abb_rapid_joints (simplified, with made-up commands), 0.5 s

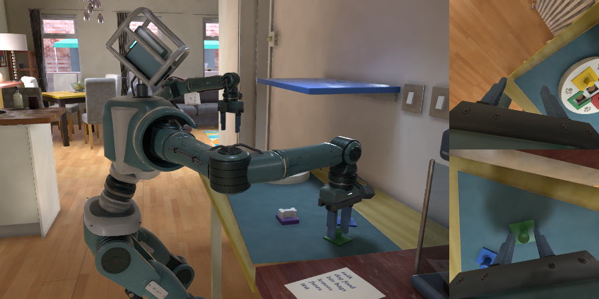R joints 81 84 -79 89 -91 92 -98, 402 -530 37, 0 0 -100, -98 -22 0, 40. L joints 113 50 -96 102 -73 99 -103, 442 234 160, 0 0 -100, 42 -91 0, 70. Torso joints 322. Base. Camera -191 -1193 459, 38 89 -24, 92 -39 0
T_ROB_R: MoveAbsJ [81.3,84.1,-79.1,89.1,-91.1,92.3,-97.6], v10, fine, tool0;
T_ROB_R: g_MoveTo 39.5;
T_ROB_L: MoveAbsJ [113.2,50.4,-96.1,102.1,-73.0,98.7,-102.7], v10, fine, tool0;
T_ROB_L: g_MoveTo 69.9;
Set_torso [321.8];
Set_base [0.0,0.0,0.0];

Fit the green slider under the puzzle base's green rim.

T_ROB_R: g_MoveTo 11.5;
Set_base [-0.1,0.1,0.0];
